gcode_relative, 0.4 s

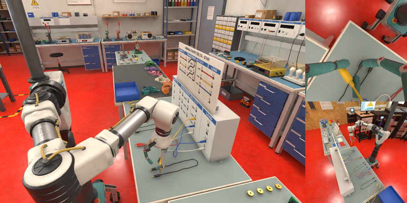R 443 -362 1007, -9 15 -98, -1 99 15, 28, tips 0 -20 199, 17 10 199, -18 10 200. Base. Camera 283 -884 1619, 24 85 -48, 96 -28 -1

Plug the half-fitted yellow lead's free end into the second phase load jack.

G91 G1 X-19.7 Y-80.0 Z-27.9 A-0.9 B-15.3 C39.1 S28.2
